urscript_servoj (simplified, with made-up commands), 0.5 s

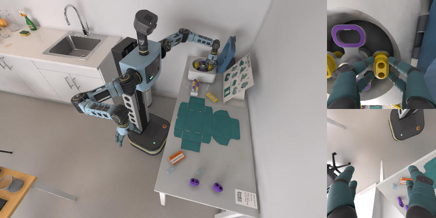R joints 99 128 -81 133 -83 106 115, 218 -470 272, 0 0 -100, 34 94 0, 112, tips 19 -66 131, 19 66 131, -19 66 131, -19 -66 131. L joints 33 84 -44 72 -91 79 -1, 395 606 115, 0 -1 -100, 97 23 0, 25, tips 19 20 131, 19 -21 131, -19 -21 131, -19 20 131. Torso joints 717. Base. Camera 612 -759 1094, -30 54 -79, 88 47 -1
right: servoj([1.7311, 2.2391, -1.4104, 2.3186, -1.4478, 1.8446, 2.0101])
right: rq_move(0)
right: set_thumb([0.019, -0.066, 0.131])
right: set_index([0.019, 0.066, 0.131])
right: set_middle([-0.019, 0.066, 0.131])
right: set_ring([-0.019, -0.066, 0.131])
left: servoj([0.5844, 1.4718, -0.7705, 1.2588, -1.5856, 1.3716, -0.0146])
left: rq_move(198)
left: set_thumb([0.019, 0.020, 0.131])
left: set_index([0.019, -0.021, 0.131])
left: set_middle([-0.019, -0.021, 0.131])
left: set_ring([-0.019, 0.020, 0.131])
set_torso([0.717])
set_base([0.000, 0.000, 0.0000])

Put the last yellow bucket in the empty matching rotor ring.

right: servoj([1.7309, 2.2385, -1.4102, 2.3189, -1.4478, 1.8448, 2.0110])
left: servoj([0.5791, 1.4671, -0.7739, 1.2540, -1.5871, 1.3606, -0.0163])
left: rq_move(193)
left: set_thumb([0.019, 0.022, 0.131])
left: set_index([0.019, -0.023, 0.131])
left: set_middle([-0.019, -0.023, 0.131])
left: set_ring([-0.019, 0.022, 0.131])
